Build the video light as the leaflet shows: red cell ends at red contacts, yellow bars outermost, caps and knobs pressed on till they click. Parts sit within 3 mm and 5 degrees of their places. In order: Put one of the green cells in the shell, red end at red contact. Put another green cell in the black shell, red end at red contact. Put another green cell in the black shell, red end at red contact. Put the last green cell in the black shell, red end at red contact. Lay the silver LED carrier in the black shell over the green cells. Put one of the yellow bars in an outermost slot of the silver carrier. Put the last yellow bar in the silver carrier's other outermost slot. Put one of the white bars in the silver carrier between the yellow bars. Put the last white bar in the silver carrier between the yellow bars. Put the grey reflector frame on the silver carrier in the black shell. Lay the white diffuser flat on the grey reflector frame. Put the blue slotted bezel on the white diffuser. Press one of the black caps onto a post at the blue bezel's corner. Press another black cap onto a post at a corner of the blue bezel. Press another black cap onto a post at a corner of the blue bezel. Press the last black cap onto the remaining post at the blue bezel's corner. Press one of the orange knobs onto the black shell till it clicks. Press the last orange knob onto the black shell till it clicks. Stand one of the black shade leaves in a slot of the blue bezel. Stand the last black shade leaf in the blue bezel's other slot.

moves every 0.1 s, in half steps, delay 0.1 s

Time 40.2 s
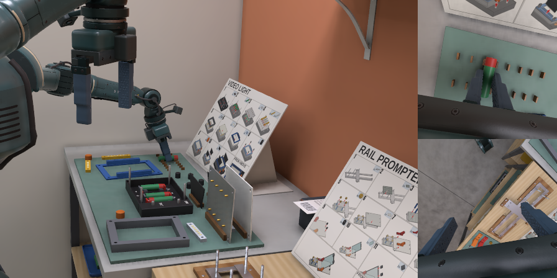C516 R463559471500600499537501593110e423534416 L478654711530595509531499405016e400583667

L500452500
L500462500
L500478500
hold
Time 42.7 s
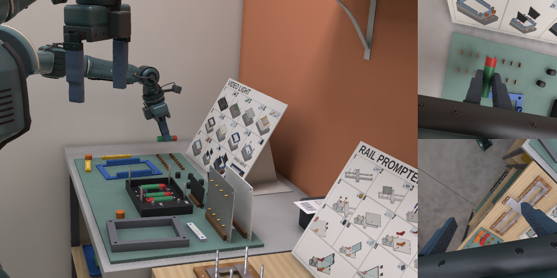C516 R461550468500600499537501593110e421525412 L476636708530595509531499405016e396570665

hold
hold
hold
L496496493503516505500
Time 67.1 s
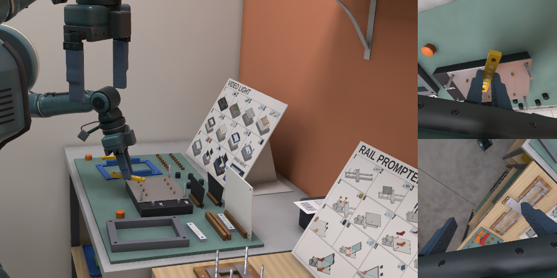C516 R461550468500600499537501593110e421525413 L457640625530596499511497599014e373601654

L575508471499460490500
L566510475499462490500
L555510482498466492500
L536510489498474492500
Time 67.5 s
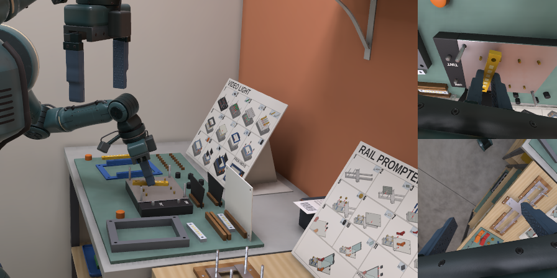C516 R461550468500600499537501593110e421525413 L473641619534594508482498598014e390611647

L517510496499482494500
L506506499
hold
L500500502500500500500
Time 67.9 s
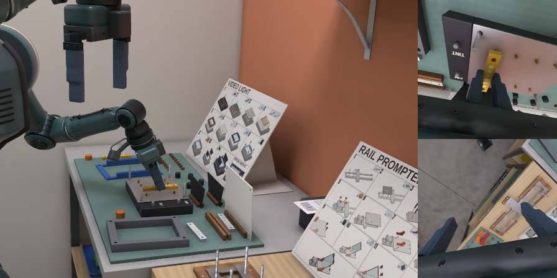C516 R461550468500600499537501593110e421525413 L478643617536593512469500595014e394615643

hold
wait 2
L500508500
L500518502499502502500
L500522502
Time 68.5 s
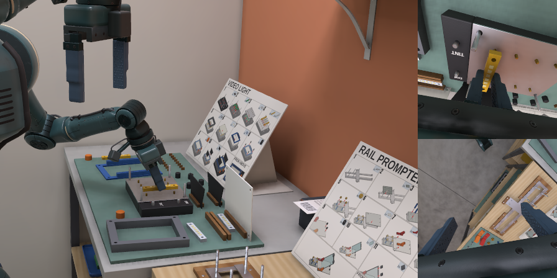C516 R461550468500600499537501593110e421525413 L478644617536592512469500595014e393615643

L500518502
hold
hold
hold
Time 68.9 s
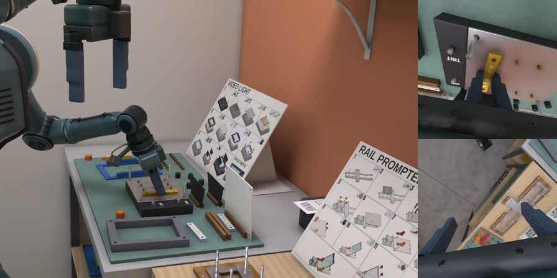C516 R461550468500600499537501593110e421525413 L478647618535593511470500595014e392615643

L500502500500500500510
L500502500500500500507
hold
L500500500
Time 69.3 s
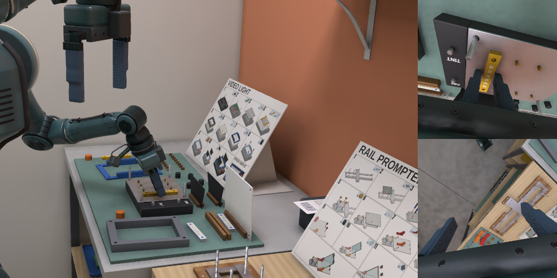C516 R461550468500600499537501593110e421525413 L478647618536593511470500595021e392615643

L500498500
L497486505499500502500
L492472517499498504506
L479472547498498507500
L468480576496498509500
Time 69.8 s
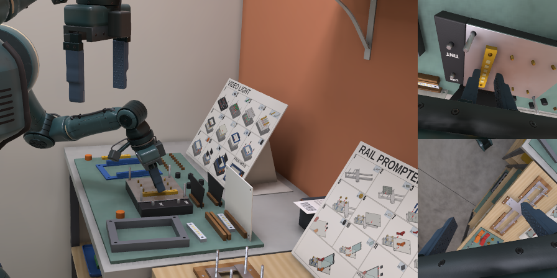C516 R461550468500600499537501593110e421525413 L476643622533594510469501595027e392613645

L460488593497500511500e452462537
L456492596497500511500
L455494598497500511500
L457496600498498509500
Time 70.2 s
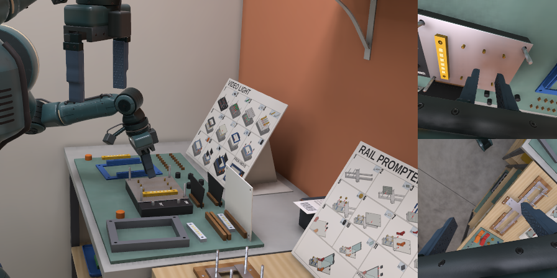C516 R461550468500600499537501593110e421525413 L468641639526596508468501595027e383607651

L457498600498498509500
L457500598499498511500
L457500598497498511500
L457502600496498509500
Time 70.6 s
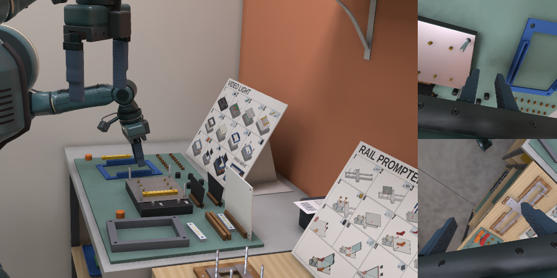C516 R461550468500600499537501593110e421525413 L459641660520598506467501595027e374600655

L455502600498500509500
L455504600498500509500
L457504600499498511500
L457504600499498511500
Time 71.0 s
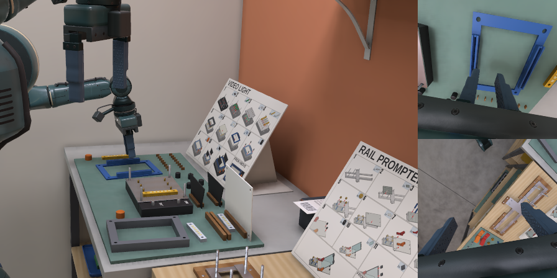C516 R461550468500600499537501593110e421525413 L449642681514599503467502594027e371597656

L457506600499498511500
L457508598499498511500
L460512593499498511500
L463514584499498511500
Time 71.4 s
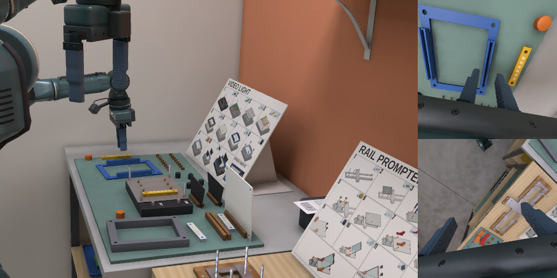C516 R461550468500600499537501593110e421525413 L440643701506600501466501594027e373592659

L473516565498498509500
L482516542500500506500
L491510521501500504500
hold
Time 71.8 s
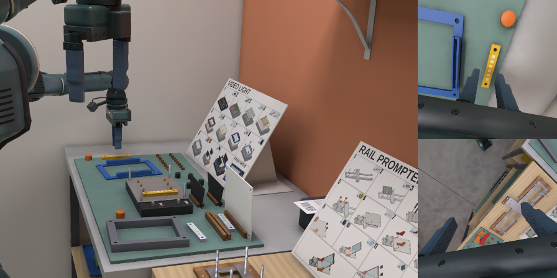C516 R461550468500600499537501593110e421525413 L435646713501600499465501594027e379587662

hold
hold
L500522500
L500544502
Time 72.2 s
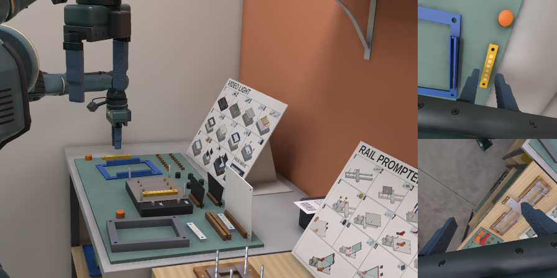C516 R461550468500600499537501593110e421525413 L435646713501600500465500594027e380587662

L500548502
L500536502502500501500
L500520500
hold
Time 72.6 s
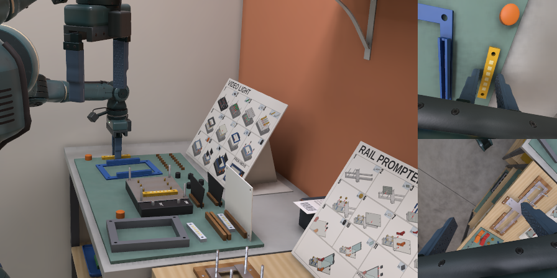C516 R461550468500600499537501593110e421525413 L435655714500600500465499594027e382590661

L500500500
L500500500500500498472
hold
L500500500500500500500
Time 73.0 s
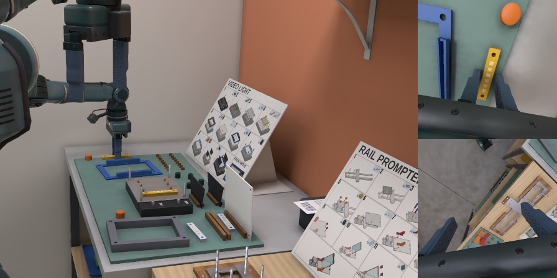C516 R461550468500600499537501593110e421525413 L435656714500600500465500594020e382590661

hold
L500496500
L500476498
L501450496
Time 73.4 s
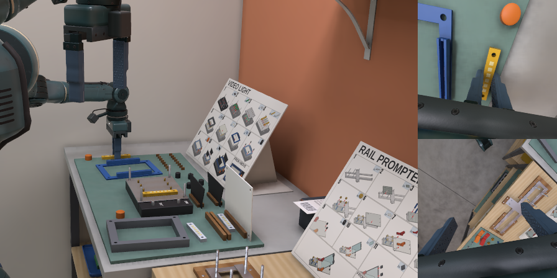C516 R461550468500600499537501593110e421525413 L435655714500600501465500594014e382590661

L510426481
L519416462500502500500
L530424439
L538440420498502500500
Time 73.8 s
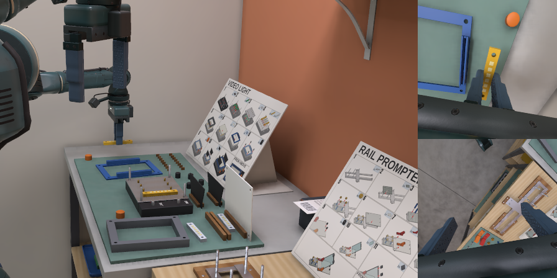C516 R461550468500600499537501593110e421525413 L438638706501600501466499594014e377586662

L543458409
L546470404e504498501
L547480401498502500500
L547484401
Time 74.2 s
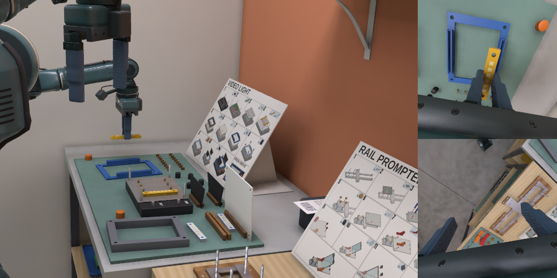C516 R461550468500600499537501593110e421525413 L448631687500600501467499594014e377585662

L549492401
L549496399
L549504399
L549510401
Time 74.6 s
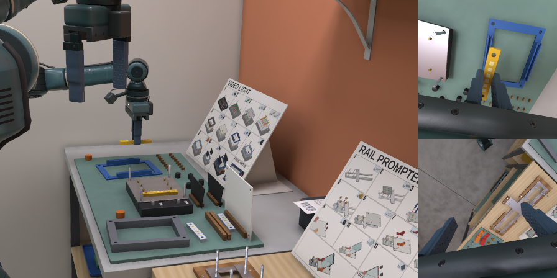C516 R461550468500600499537501593110e421525413 L456629669500600501467499594014e381584663

L550518403500502498500
L548526405
L542542415498502499500
L532552432
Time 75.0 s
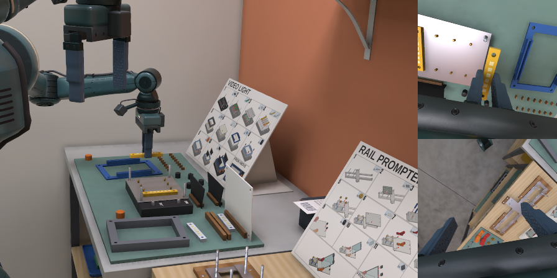C516 R461550468500600499537501593110e421525413 L466634649500600501468499595014e391589661

L519554460
L508544483500502500500
L501524498
L500508500
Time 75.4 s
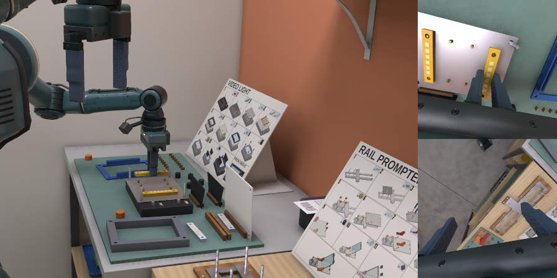C516 R461550468500600499537501593110e421525413 L470643642500600500469499595014e396597656

hold
hold
L502510500
L501520498
L500522498
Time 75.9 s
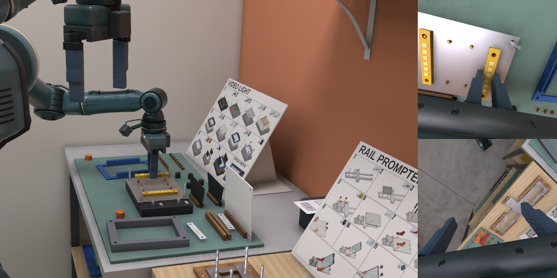C516 R461550468500600499537501593110e421525413 L470645642500600500469500595014e396598656

L500518500
hold
L500504500
hold
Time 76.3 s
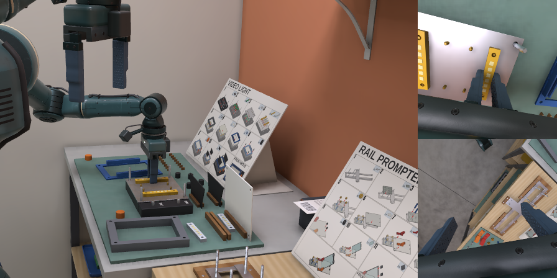C516 R461550468500600499537501593110e421525413 L470648642500600501469500595014e396599655

hold
L498502500500500502510
L498502500500500502507
L500502500
hold
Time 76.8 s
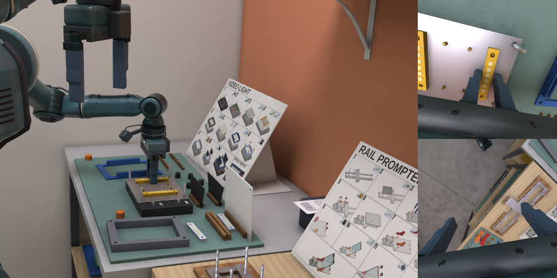C516 R461550468500600499537501593110e421525413 L470648642500600501469499595021e396599655

L501492496500500498500
L500476485501500496500
L503468462504500491540
L508472426504500484540
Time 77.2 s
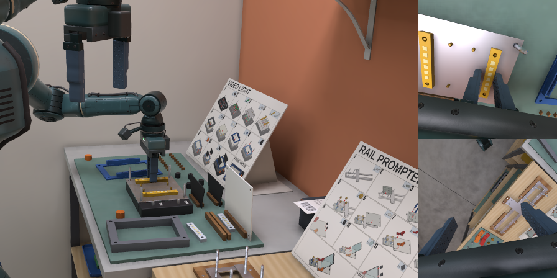C516 R461550468500600499537501593110e421525413 L470644638503600502469499595022e396599655

L520482400504502483540
L537488394504502483540
L556494401504500484540
L570498408504500484540
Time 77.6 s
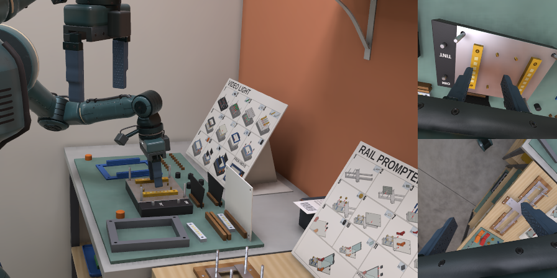C516 R461550468500600499537501593110e421525413 L476641620514599505470500595054e401604651

L582500417504500484540
L591502426503500487539
L599504434503500487500
L603506441503502487500
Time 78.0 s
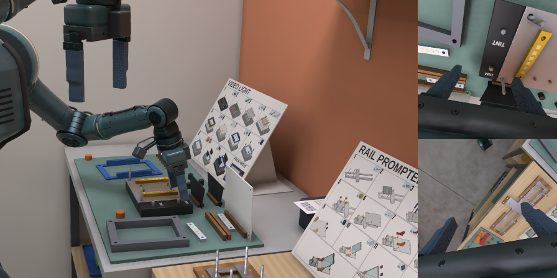C516 R461550468500600499537501593110e421525413 L493641603523597508470500595090e417611638

L605508449503502487500
L606514455503502487500
L596518457500506485500
L575524469499508486500
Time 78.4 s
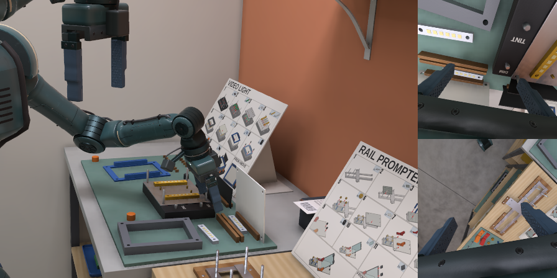C516 R460550468500600499537501593110e421525413 L513642593530594513468498595107e432610624

L546520484499506490500
hold
L500502502
hold
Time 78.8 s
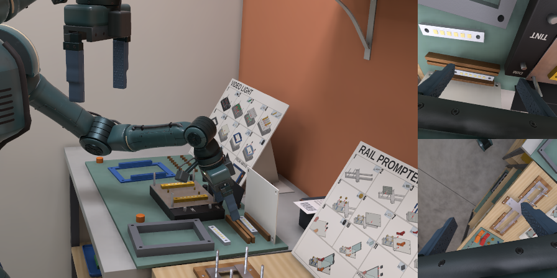C516 R461550468500600499537501593110e421525413 L521645590536593512471499596106e437610618

hold
hold
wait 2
L500502502
hold
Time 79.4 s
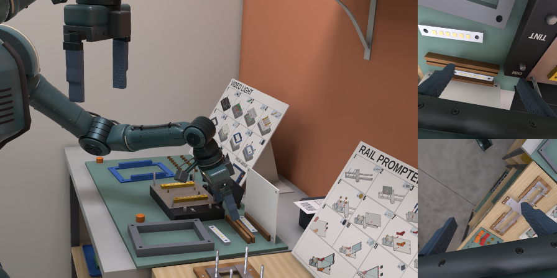C516 R461550468500600499537501593110e421525413 L521645590536593511471500596106e436610619

hold
hold
L509492487493500498500
L521488476489500497500
L531494482489500497500
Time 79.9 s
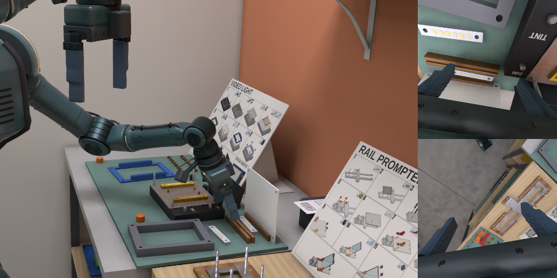C516 R461550468500600499537501593110e421525413 L522645590536593510471501596106e436610619

L534506497491500496500
L524520504
L509530502498500499500
L493524498
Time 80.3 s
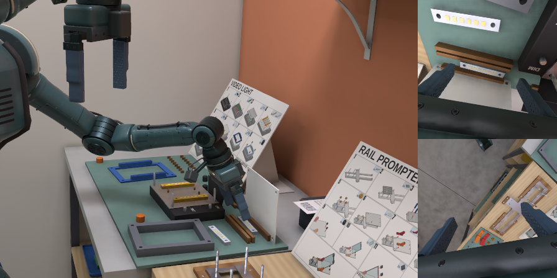C516 R461550468500600499537501593110e421525413 L528646588538592504471508595106e438609616

L487510497
L483500498
L484500500
L480502503
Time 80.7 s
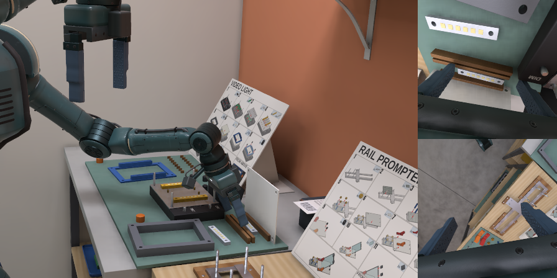C516 R461550468500600499537501593110e421525413 L526649587539592504471509595106e436611616

L481502505
L479502507
L479504507
L480504509
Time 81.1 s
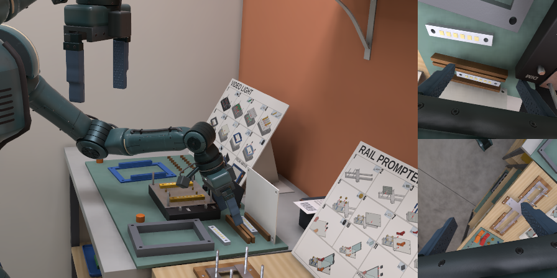C516 R461550468500600499537501593110e421525413 L523649588539592503472509596106e434612618

L484502508
L494496501
L503490495
L508480490
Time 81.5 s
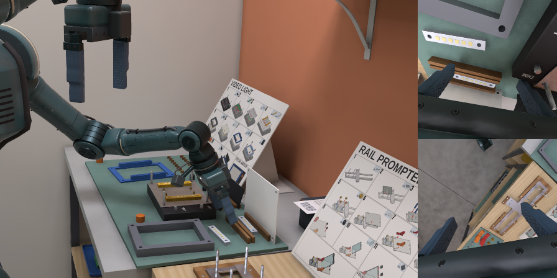C516 R461550468500600499537501593110e421525413 L520649589539592504471508595106e432613620

L508474490
L506474490
L504478493
L501488496
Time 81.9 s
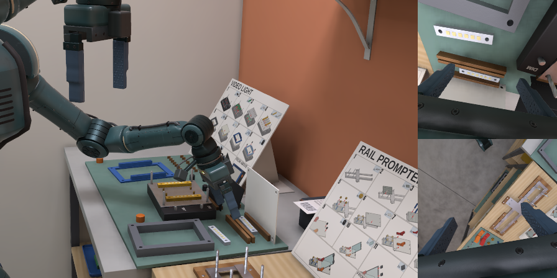C516 R461550468500600499537501593110e421525413 L521644587539592504471508595106e435611618

hold
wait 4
L502500500
hold
hold
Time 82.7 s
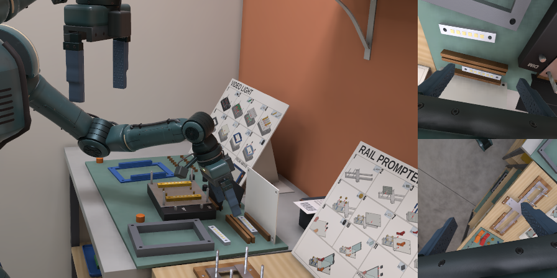C516 R461550468500600499537501593110e421525413 L522642586539592504471508595106e435611618

hold
L515492500502500501500
L533488502505498503500
L548498502509498502500
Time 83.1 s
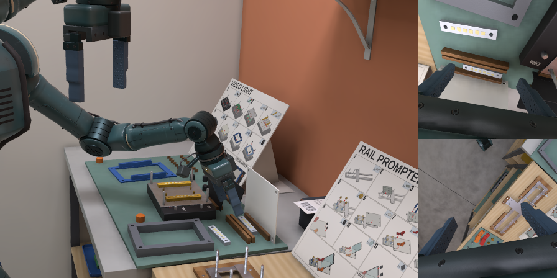C516 R461550468500600499537501593110e421525413 L524641586538592505471507595106e437610617

L552512503509496504500
L542520504507498502500
L525518502504498501500
L511514501
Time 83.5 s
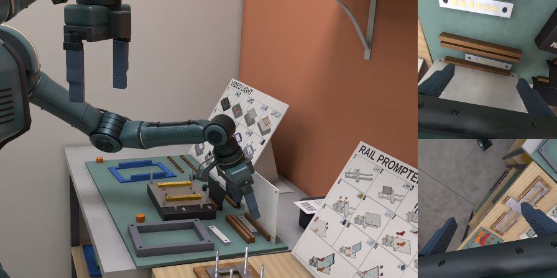C516 R461550468500600499537501593110e421525413 L533644587536593510469501595106e444605610

L502504501502500500500
L500500500
hold
L500504500
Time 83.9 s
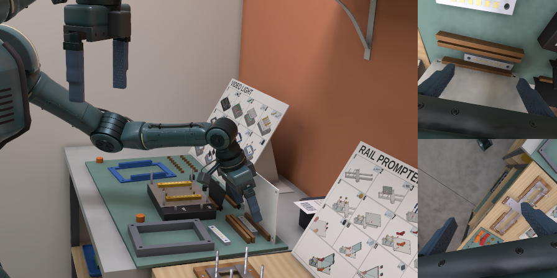C516 R461550468500600499537501593110e421525413 L534645587536593512469500595106e445604609

L500522500
L500540500
L500544500
L500536500500500500460
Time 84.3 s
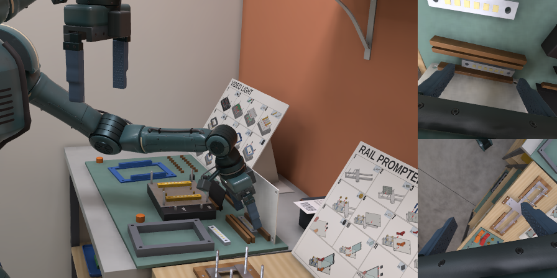C516 R461550468500600499537501593110e421525413 L534650587536593512468500595106e444605608

L500520500500500500460
L500508500500500500460
L500500500500500500460
L500496500500502500490
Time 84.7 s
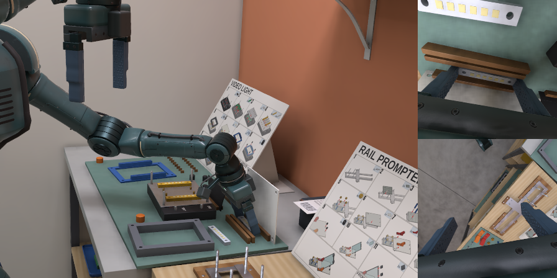C516 R461550468500600499537501593110e421525413 L534654587536593512468500595093e444606607

L498476500500506502490
L495452503501512504490e506484523
L483430515501526506500
L470422526500540508500
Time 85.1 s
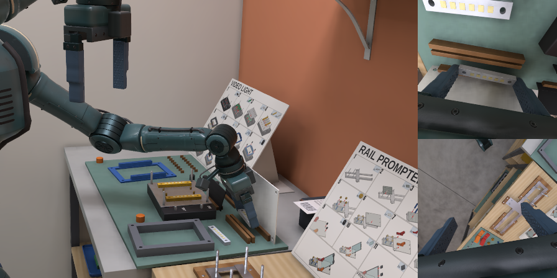C516 R461550468500600499537501593110e421525413 L533647587535593510475499597093e444605609

L456428538501548510500
L450440546501552510500
L444456549501554510500
L441466552500554508500
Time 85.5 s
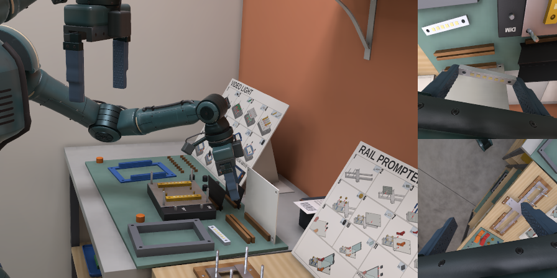C516 R461550468500600499537501593110e421525413 L524633596531595499509498600093e441602623

L438478555498554507500
L438484555497554505500
L438492555497554503500
L438496555496554501500
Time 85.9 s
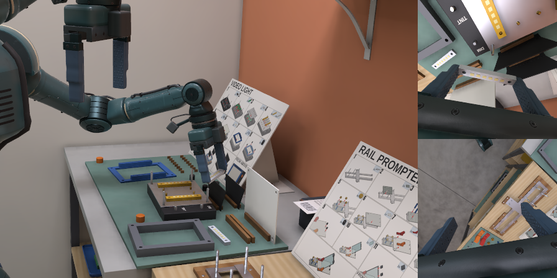C516 R461550468500600499537501593110e421525413 L511629606524596487547500588093e432600637

L438504555496554501500
L440512554494552500500
L443520552493552498500
L446528549493552496500
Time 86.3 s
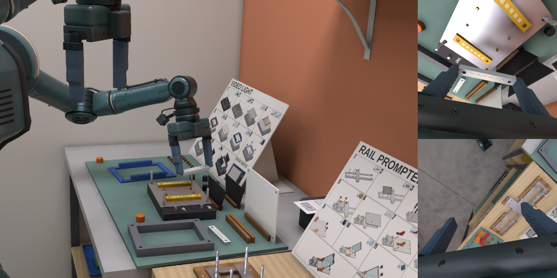C516 R461550468500600499537501593110e421525413 L498630618518595476576502564093e419597648

L453538541492550494500
L461544533492544494500
L476544520495534495500
L488538509497522497500
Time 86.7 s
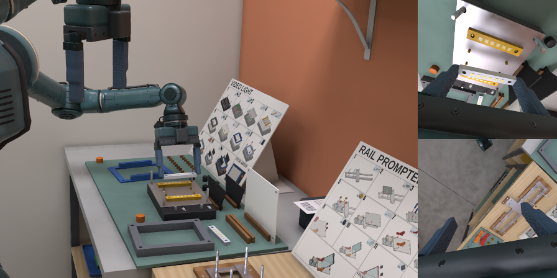C516 R461550468500600499537501593110e421525413 L489638626512593466594501535093e409596654

L496524501500512498500
L498508500
hold
hold
